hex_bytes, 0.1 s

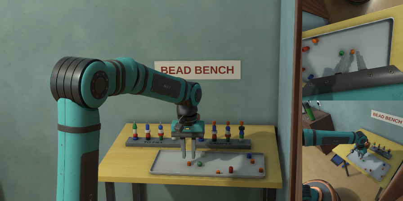R 94 711 1585, 0 100 0, -98 0 18, 22. Camera 757, -2 30 95, 100 5 0

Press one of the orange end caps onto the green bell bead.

800800800800800800CCE
